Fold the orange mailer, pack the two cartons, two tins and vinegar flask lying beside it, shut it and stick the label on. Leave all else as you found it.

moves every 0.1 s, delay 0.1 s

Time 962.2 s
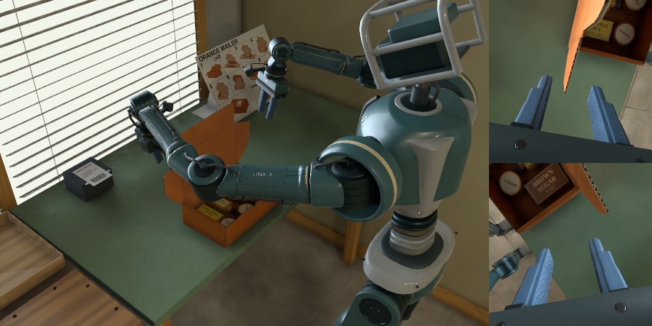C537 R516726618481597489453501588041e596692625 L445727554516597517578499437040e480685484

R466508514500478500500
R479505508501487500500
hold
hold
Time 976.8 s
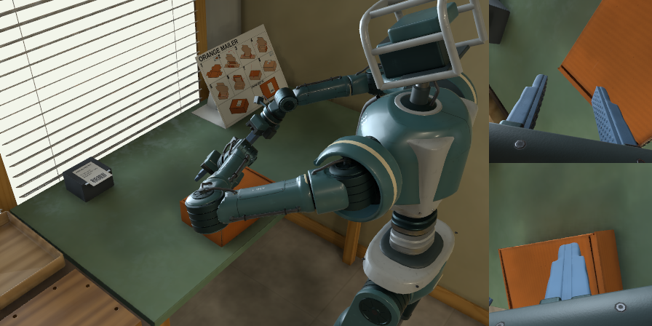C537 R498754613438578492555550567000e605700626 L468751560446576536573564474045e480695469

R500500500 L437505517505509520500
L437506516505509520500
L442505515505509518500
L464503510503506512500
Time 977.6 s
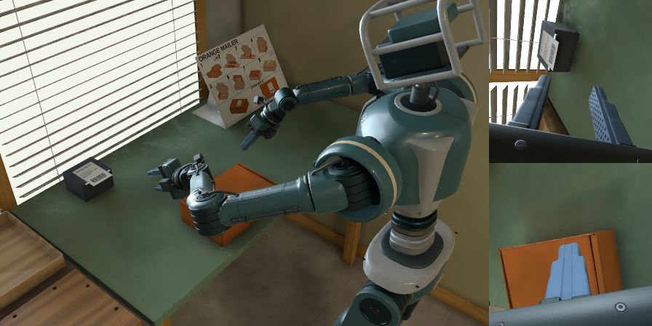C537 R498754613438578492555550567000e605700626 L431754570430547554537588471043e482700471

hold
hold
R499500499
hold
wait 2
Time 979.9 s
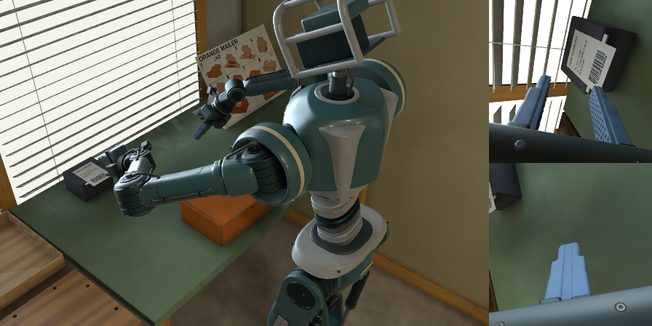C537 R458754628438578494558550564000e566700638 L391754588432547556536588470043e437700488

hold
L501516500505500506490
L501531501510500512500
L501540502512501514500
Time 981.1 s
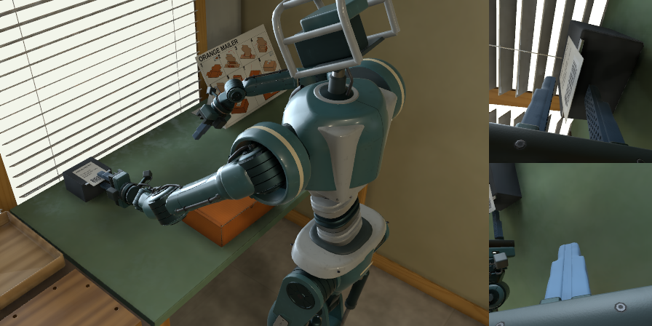C537 R458754628438578494558550564000e566700638 L383772595424512564509599492033e453722504

L500500500
hold
hold
L499500500500500500476
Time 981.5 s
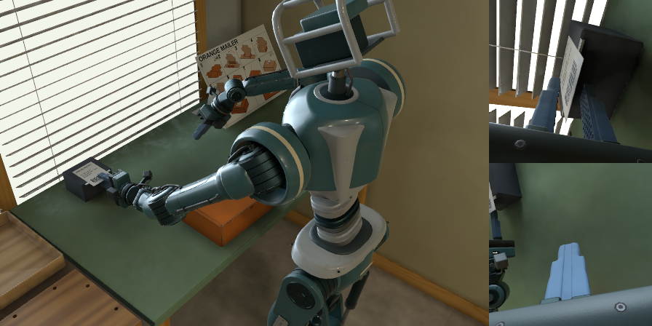C537 R458754628438578494558550564000e566700638 L384772594424512564509599492023e452722504

hold
hold
hold
hold
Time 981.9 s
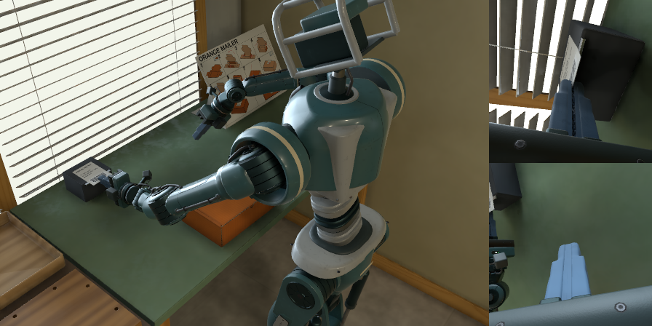C537 R458754628438578494558550564000e566700638 L383772594424512564509599492000e452722504

hold
hold
hold
R492501505497498498500 L505485496499500499500e487492481
R484501510493496497500 L510468492e478485465
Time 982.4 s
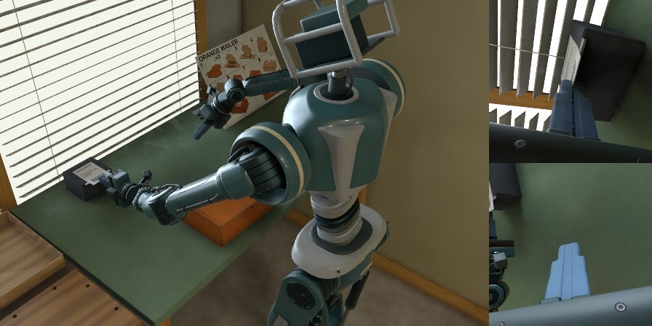C537 R458754628438578494558550564000e566700638 L383772594424512564509599493000e452722504

R480500512491495497500 L519459485499499499500e476482456
R478501514490495496500 L529465475
R478501515491495496500 L528477477
R485500508494497498500 L499492499
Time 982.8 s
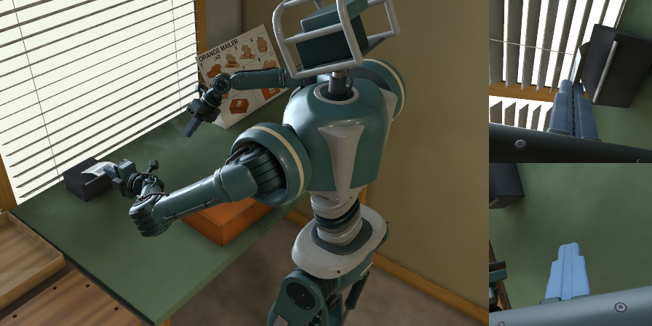C537 R450755633443580481556555562000e555700634 L391758588423514563511599491000e444716488

L474501521
L478503520
R501500502
L499499499
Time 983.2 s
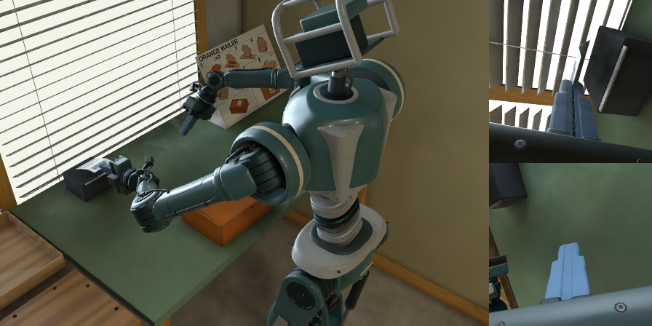C537 R447755635445579475556558560000e549701631 L387757592423514563510599491000e445716491

hold
hold
hold
hold
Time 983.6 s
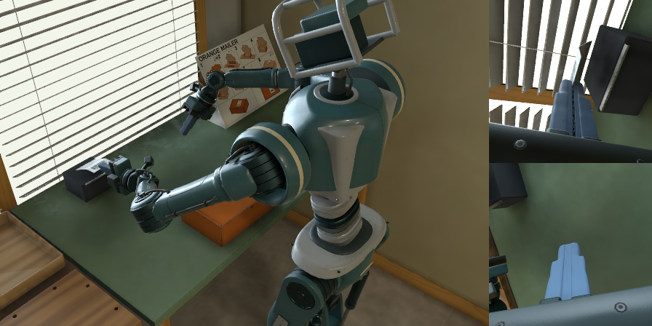C537 R447755635445580475556557560000e549701631 L387757591423514563510599491000e445716491

R501500500
hold
hold
hold
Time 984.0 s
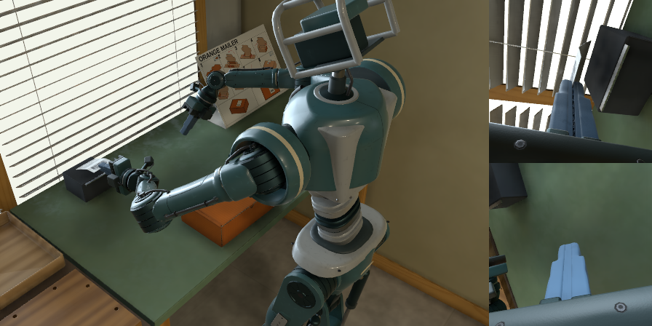C537 R447755635445580475556557560000e550701631 L387757591423514563510599491000e445716491

B498500500
B491500500
B478500500
B464500500
L502497499500500500500 B453500500
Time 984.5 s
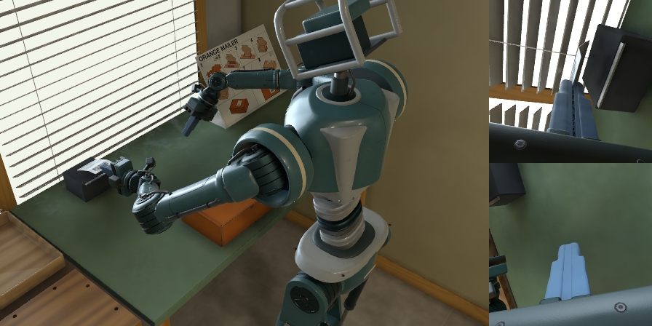C537 R450755633445580475556557560000e552701628 L389758589423514563511599491000e447716489

L501498499 B444500500
B439500500
B436500500
B437501499
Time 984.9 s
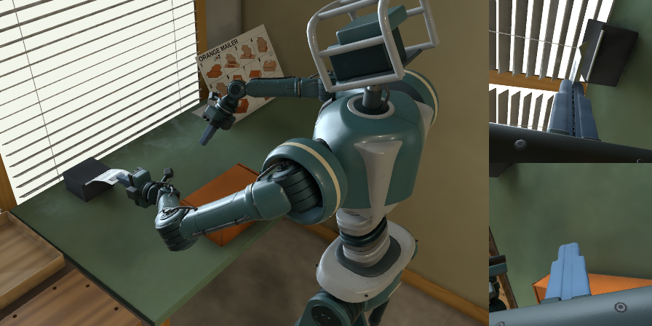C537 R467755618445580475556557560000e569701613 L406757574423514563511599491000e464716474

B440501499
B448500500
B457500500
B469500500
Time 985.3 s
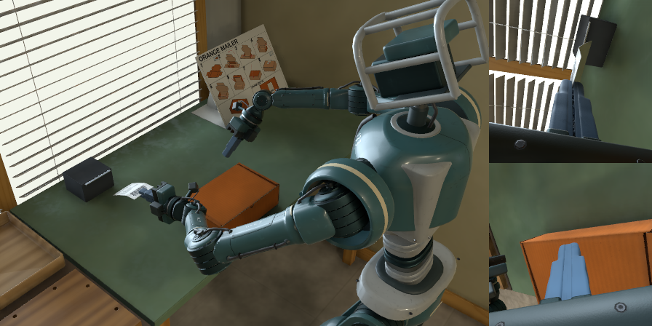C537 R486754601444579476556557560000e588701597 L425757557424514563511599491000e483716457

B483500500
hold
hold
hold
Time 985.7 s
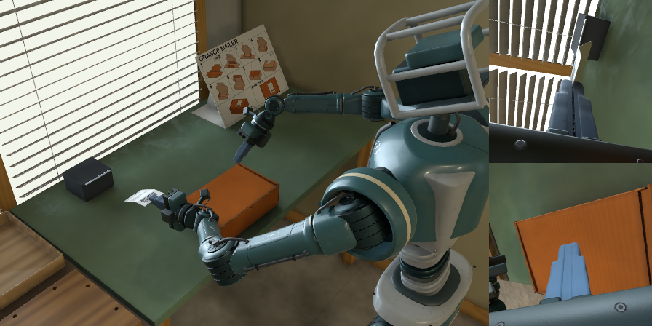C537 R493754595444579476556557560000e595701591 L432757551424514563511599491000e490716451

hold
hold
hold
hold
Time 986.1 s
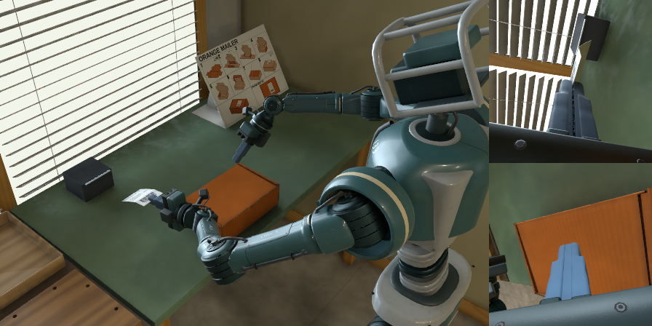C537 R492755595445580475556557560000e595701591 L432757552424514563511599491000e489716452

L520493501
L540485503500501500500
L549481503
L549481504500501500500
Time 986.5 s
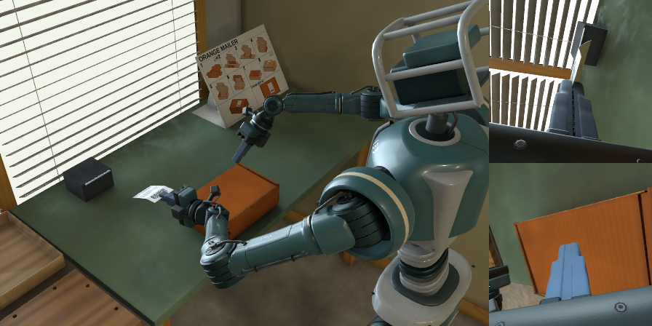C537 R492755595445579475556557560000e595701591 L442753552424514564511599491000e489716449

L549484505500501500500e501501499
L550487507e502503505
L550492511500501500500e506507512
L550499515500501500500e511512517
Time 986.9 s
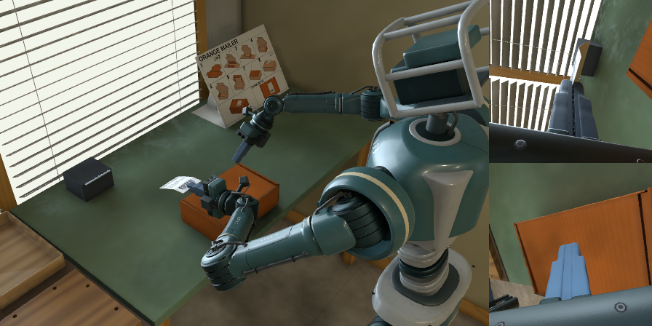C537 R492755595445580475556557560000e595701591 L460747554425514564511599491000e489717448

L548506519500501501500e515515523
L547512522500502501500e519517527
L543516523e522517529
L542517524500501500500e524516530
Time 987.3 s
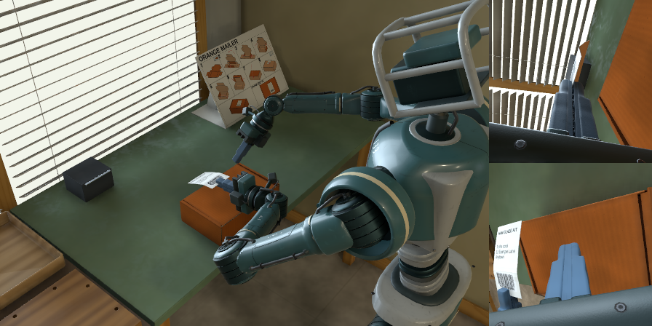C537 R492755595445580475556557560000e595701591 L483750563426514566510599490000e495723457

L543519525e527516530
L539517523500501500500e527513527
L525511514
L509504505
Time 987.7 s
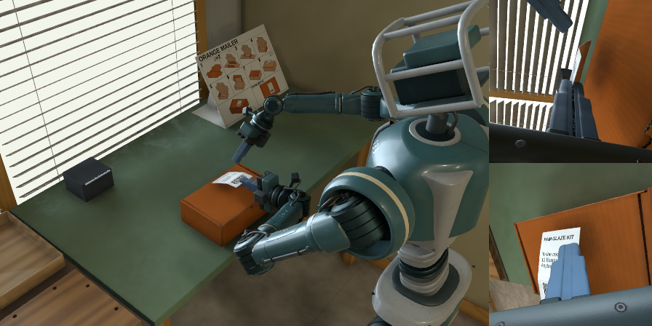C537 R492755595445580475556557560000e595701591 L500757573427514567510599490000e506729470

hold
hold
hold
hold
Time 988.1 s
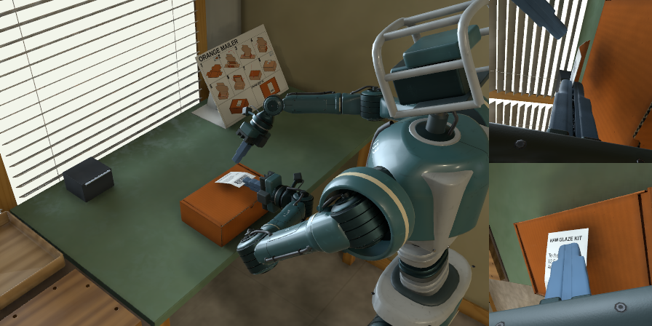C537 R492755595445580475556557560000e595701591 L500757573427514567510599490000e508730471

hold
hold
hold
R494506493 L498506498
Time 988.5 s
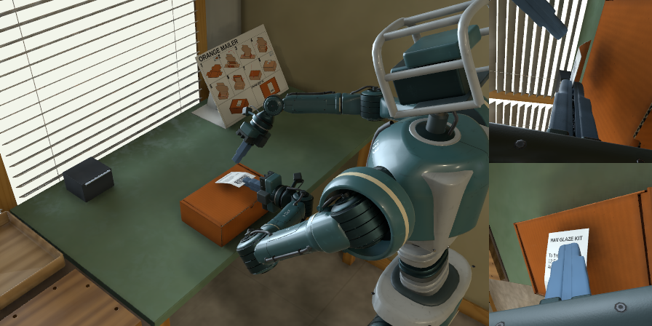C537 R492755595445580475556557560000e595701591 L500757573427514567510599490000e508730471

R488512486 L498512496
R484516481 L499517495
R485516483 L502516496
R489519487 L503516497
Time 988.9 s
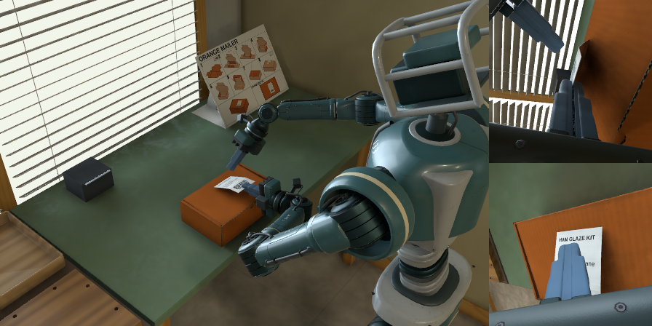C537 R487760590445580475556557560000e591703588 L500762571427514567510599490000e509731470

R492521491 L503515498
R496517495 L502510498
R498512498
R500509501
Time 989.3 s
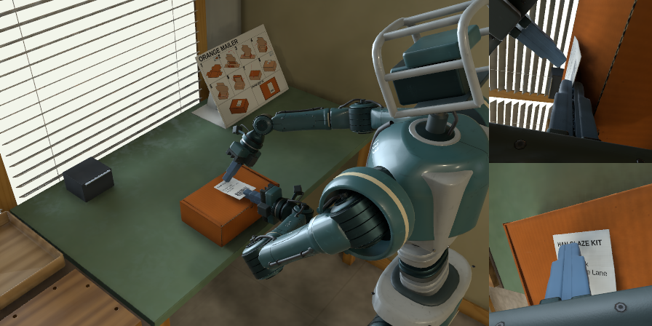C537 R485767586445580475556557560000e586706582 L501767571427514567510599490000e511733470

R500509500
R500506500
hold
hold
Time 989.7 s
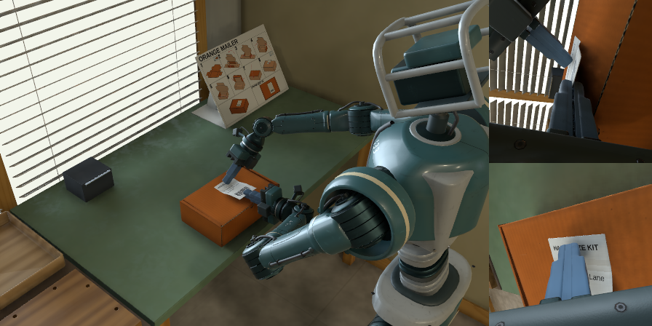C537 R484769587444579475556558560000e585708581 L501767571427514567510599490000e511733470

L500499501500500500510
L500498501500500500513
L500497501
L500497500
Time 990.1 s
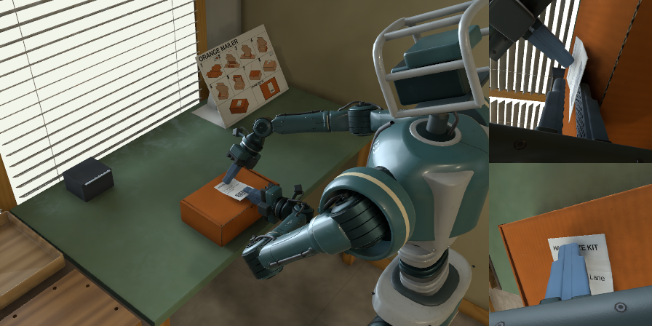C537 R484769587444579475556558560000e585708581 L501767571427514567510599490013e511733470

L501497499
L504499496
L513500485498500498500
L521501474496500495500e495504484
